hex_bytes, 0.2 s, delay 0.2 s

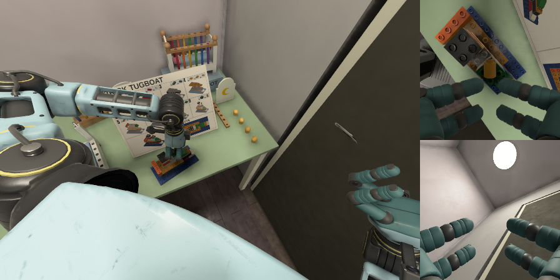R 264 190 68, -37 -85 38, 75 -51 -42, 34, tips 19 -25 109, 19 25 109, -19 25 110, -19 -25 110. L -124 540 302, -9 100 1, 10 0 100, 14, tips 19 16 109, 19 -14 109, -19 -16 109, -19 15 109. Base. Head 29 57. Camera 659, 0 84 54, 100 0 0

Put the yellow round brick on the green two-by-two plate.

800800800800800800B2A800800800800800800800800800800800800800800800800800800CB280080080080080D8038008138028007F1803800800800800800
